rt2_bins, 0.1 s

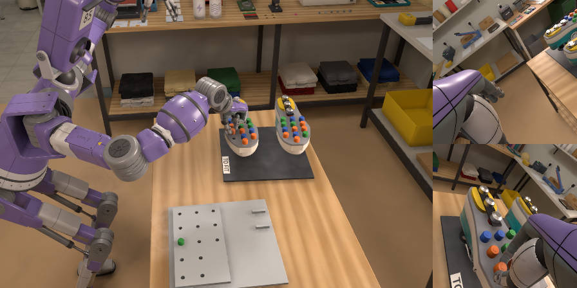R 642 -144 160, 3 3 -100, 74 67 4, 4, tips 15 33 124, 16 59 125, 7 45 64, -10 42 56. L 421 330 358, 0 0 -100, -100 0 0, 96, tips 15 12 123, 21 -106 124, 4 -106 125, -13 -107 122. Base. Camera 494 -1205 911, 7 79 -60, 100 -10 -1

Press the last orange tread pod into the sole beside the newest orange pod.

0 128 129 124 128 128 128 255 128 128 128 128 128 128 127 128 128 128 128 128 128 128 128 128 128 128 0 128 128 128 128 128 128 128 128 128 128 128 128 128 128 128
